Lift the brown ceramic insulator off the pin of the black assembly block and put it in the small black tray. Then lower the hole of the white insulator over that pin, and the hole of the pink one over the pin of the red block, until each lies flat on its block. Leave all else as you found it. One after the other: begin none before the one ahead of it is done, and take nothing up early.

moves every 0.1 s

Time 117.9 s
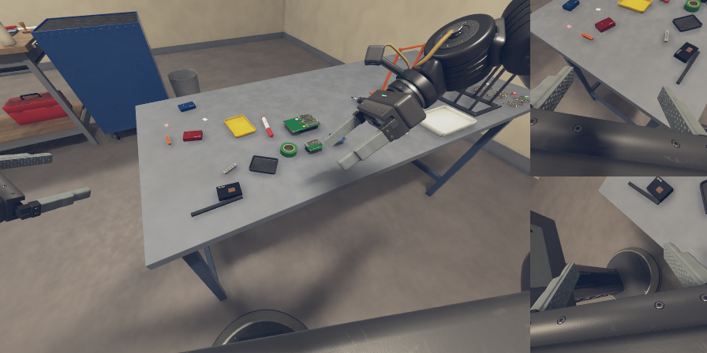C548 R531564322430568479509538592110e630548314 L401576319535552578580525446110e341539213

hold
B500500495
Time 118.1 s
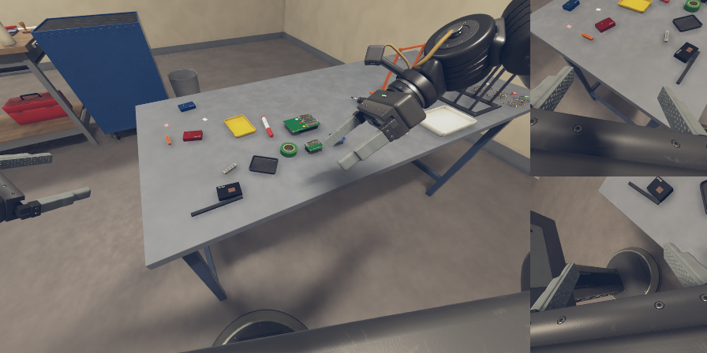C548 R531564322430568479509538592110e630548314 L401576319535552578580525446110e341539213

B500500481
R501500500 B500500462
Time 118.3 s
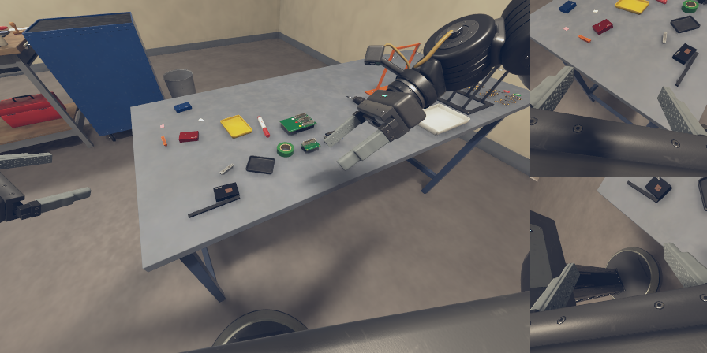C548 R531564322430568479509538592110e629548316 L401576319536552578581525446110e342539211

L502500501 B500500446
R503500500 B500500436
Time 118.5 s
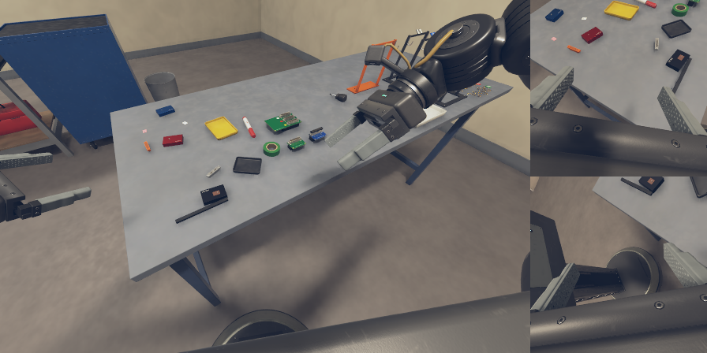C548 R531564322430568479509538592110e628548317 L401576319535552578580525446110e342539209

L502500501 B500500433
B500500439
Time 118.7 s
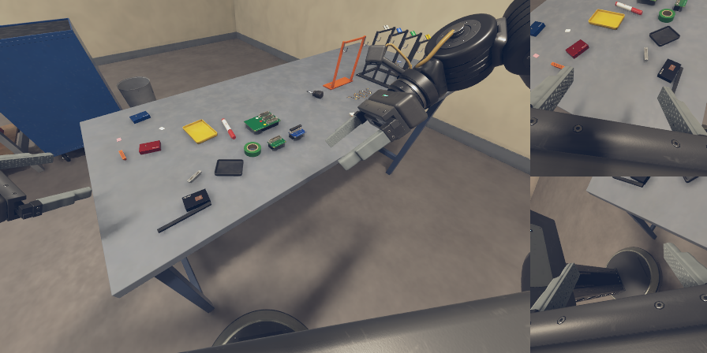C548 R531564322430568479509538592110e628548316 L401576319535552577580525446110e341540210

B500500450
B500500466
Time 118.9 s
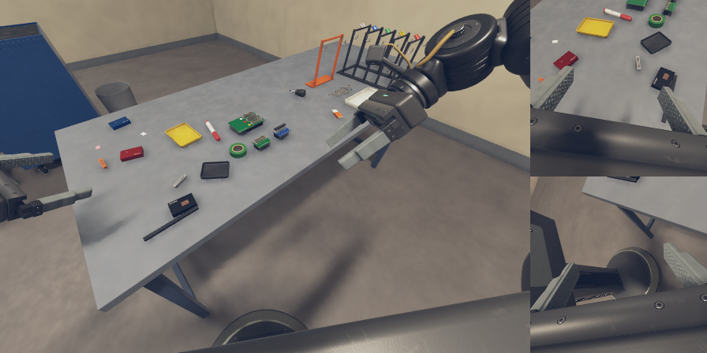C548 R531564322430568479509538592110e629548315 L401576319535552577580525446110e341540212

R499500500 L499499499 B500500484
R498500500 L498499498
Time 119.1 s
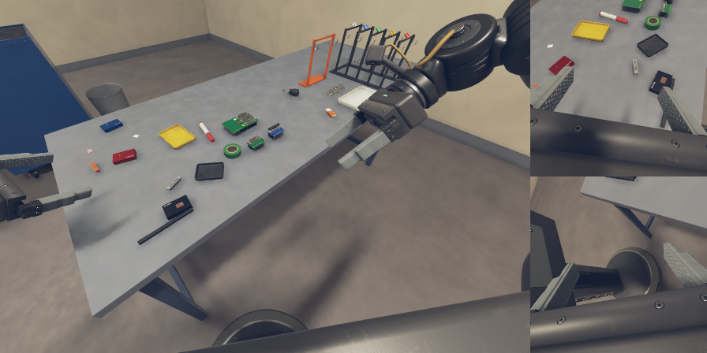C548 R531564322430568479509538592110e630548313 L401575319535552577580525446110e341540214

hold
hold
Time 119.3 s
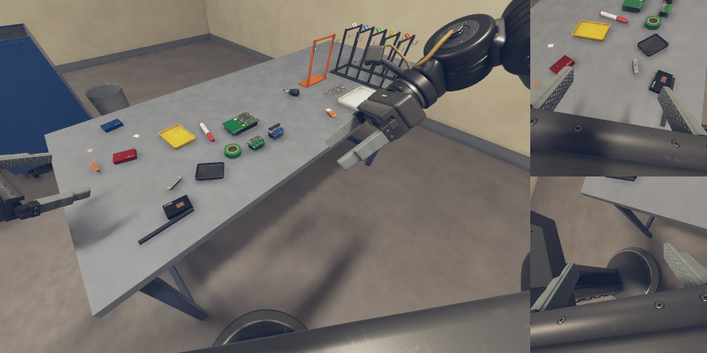C548 R531564322430568479509538592110e630548314 L401575319535552578580525446110e341539213

hold
hold
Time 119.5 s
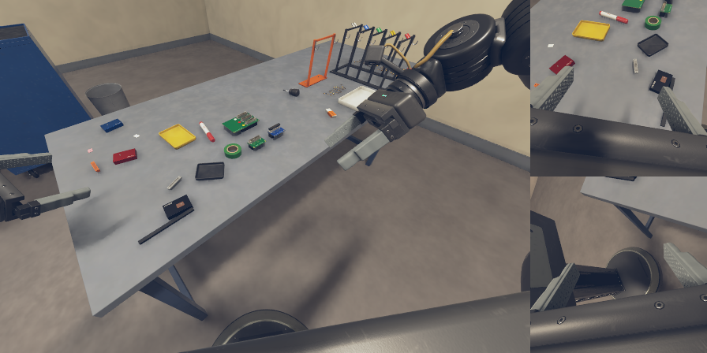C548 R531564322430568479509538592110e630548313 L401575319535552577580525446110e341539213

R490504501501499500460
R478509502503497501460
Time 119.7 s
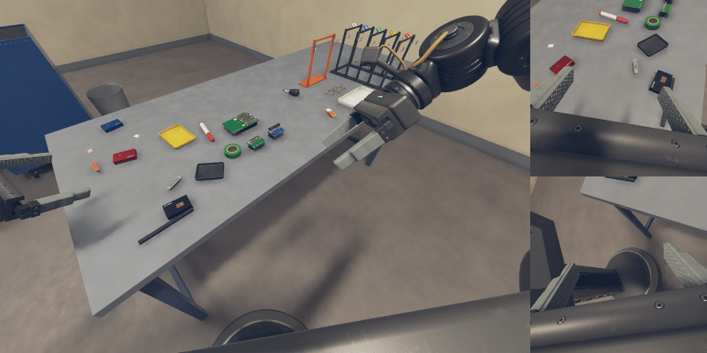C548 R528565322430568479508537593110e629548315 L400575319535552578580525446110e341539213

R465515504505495501460
R457518506506494502500
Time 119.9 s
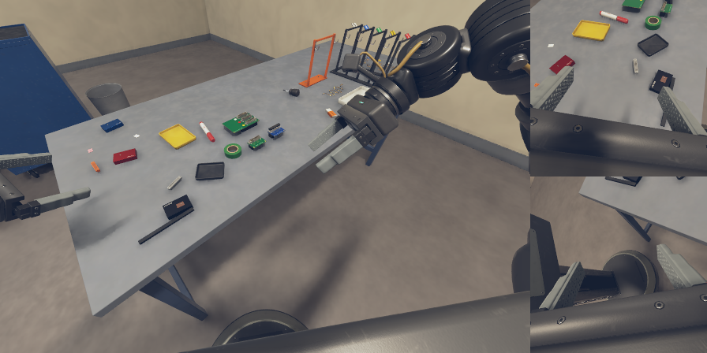C548 R523567323430568479505534594094e624549319 L400575319535552578580525446110e341539213

R452521506506493502460
R452521506506494502460
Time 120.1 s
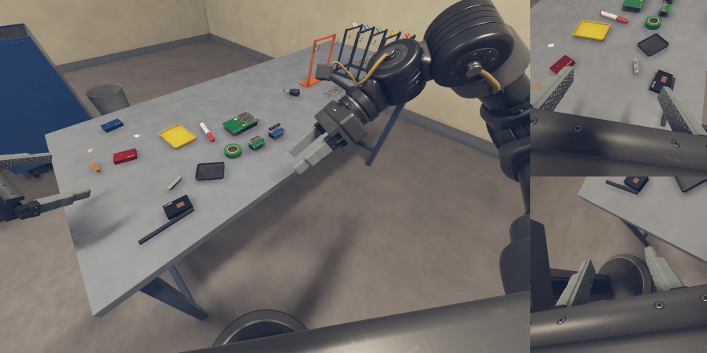C548 R510573324430568478499530596058e616552325 L400576319535552578580525446110e341539213

R451523506507494503462
R451523506507493503500
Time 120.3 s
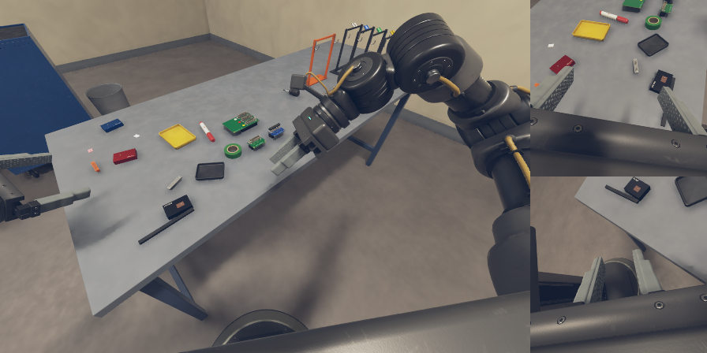C548 R500578326430568478494525597030e607554331 L400576319535552578580525446110e341539213

R451524506507493503500
R452524506506493503500
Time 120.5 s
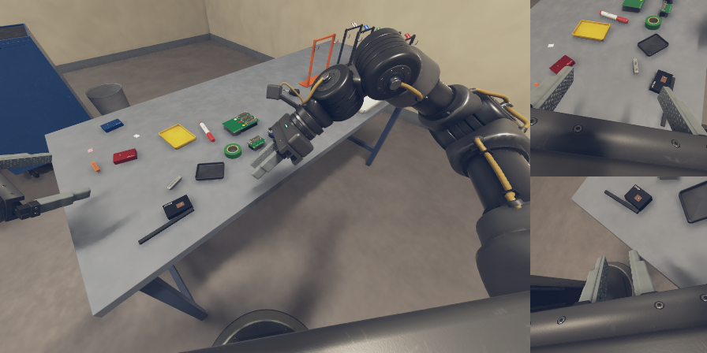C548 R490583327430568477488520597028e598557335 L400576319535552578580525446110e341539213

R453526505506494503500
R453527506506494504500
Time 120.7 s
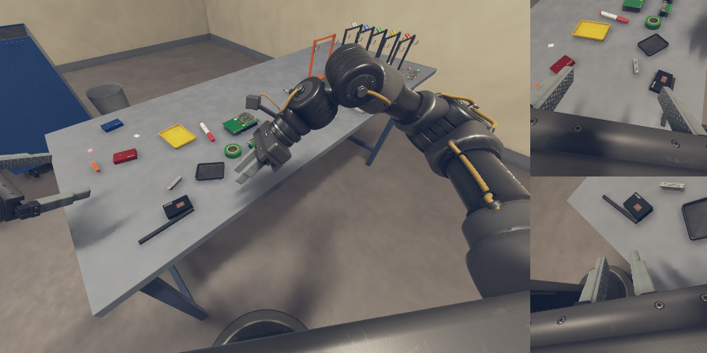C548 R483587328430567476484518597028e589561338 L400576319535552578581525446110e341539213

R454528506506494504500
R455529506506493504500
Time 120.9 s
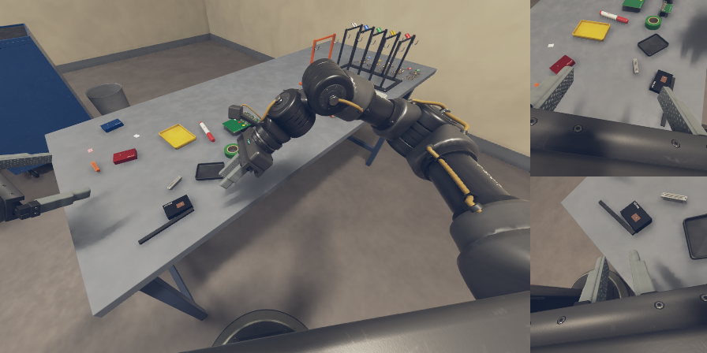C548 R471594329429566475478512597028e581565339 L400575319535552578580525446110e341539213

R455528505506493504500
R457527506506494503500
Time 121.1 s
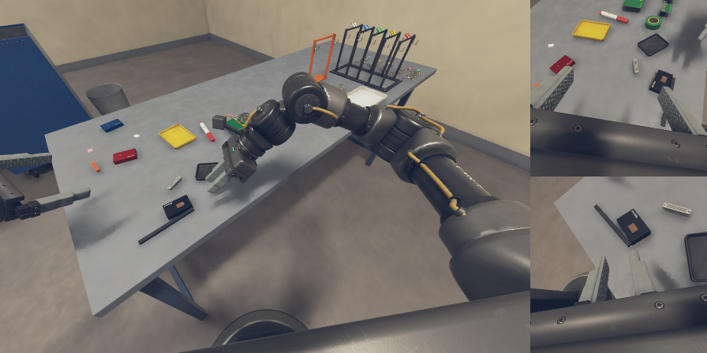C548 R462600330429565474472508596028e572568340 L400576319535552578580525446110e341539213

R459525505505495503500
R464521505505495504500
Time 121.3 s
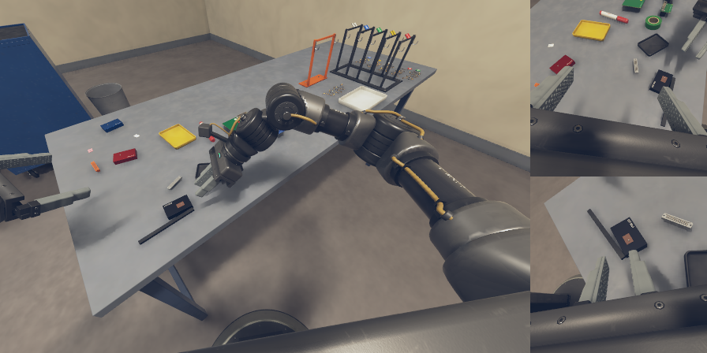C548 R453605331429565473469504595028e564570340 L401576319535552578581525446110e342539213

R472516504504496503500
R480512503503497502500
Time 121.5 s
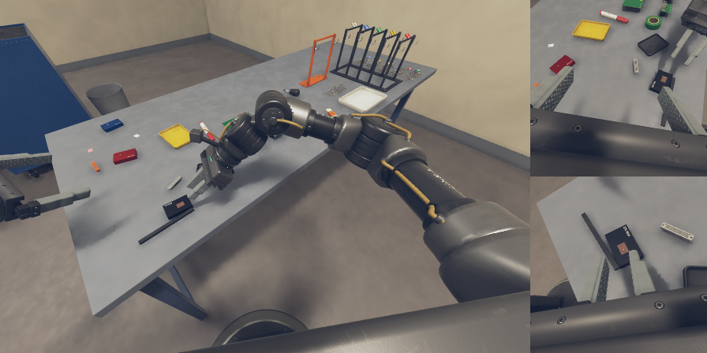C548 R448608332428564473466501594028e559572340 L401576319535552578580525446110e342539213

R489506502
hold
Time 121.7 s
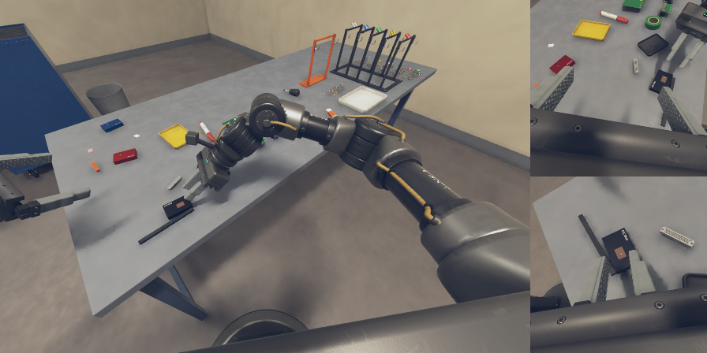C548 R446609332428564473465500594028e556573339 L401576319535552578580525446110e342539213

hold
hold
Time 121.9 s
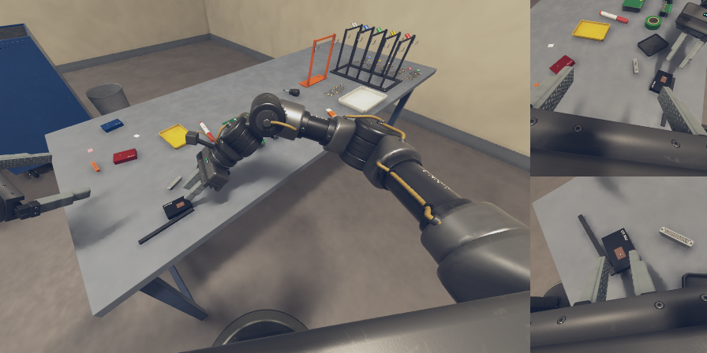C548 R446609332428564473465500594028e556573339 L400575319535552578580525446110e341539213

hold
R494506498500501500500
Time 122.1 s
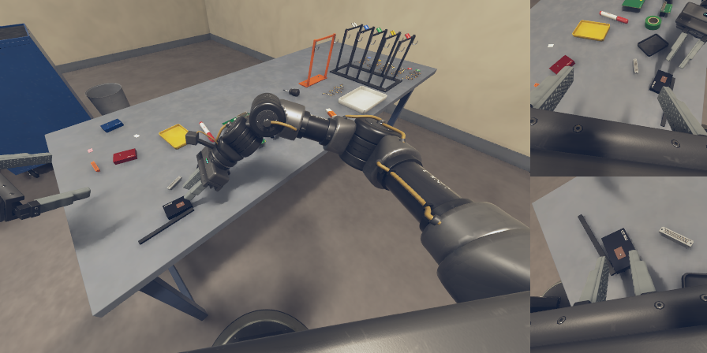C548 R446609332428564473465500594028e556573339 L400575319535552578580525446110e341539213

R488513495
R484518494500501500500
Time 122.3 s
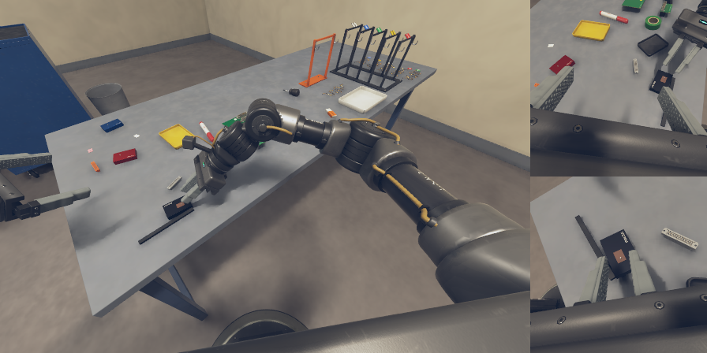C548 R443612331428564474466500594028e554574339 L400575319535552578580525446110e341539213

R485518494
R489515496500501500500
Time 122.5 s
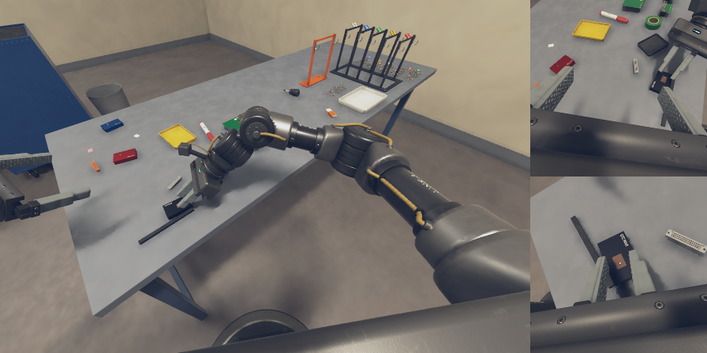C548 R440616330428564474466500594028e551577338 L401576319535552578580525446110e342539213

R494512498
R498507499
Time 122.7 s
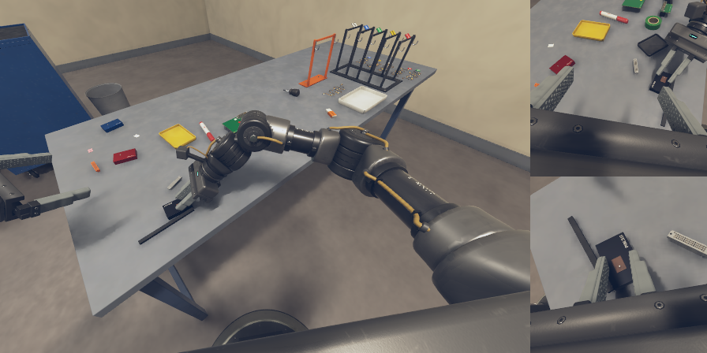C548 R438617330427563474467500594028e550578337 L400575319535552578580525446110e341539213

hold
hold
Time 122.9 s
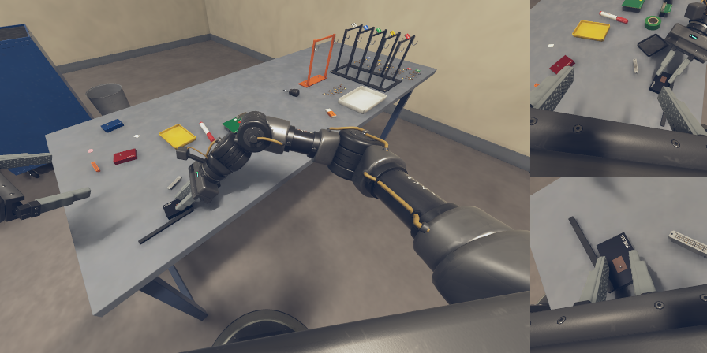C548 R438617329427563474467500594028e550578338 L400575319535552578580525446110e341539213

hold
R501505501500500499497
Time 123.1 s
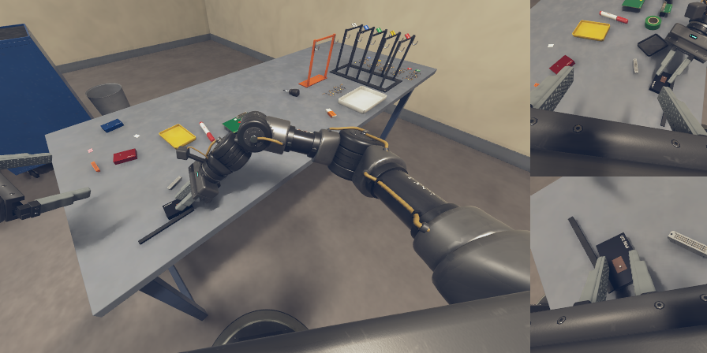C548 R438617329427563474467500594028e550578337 L400576319535552578580525446110e341539213

hold
hold
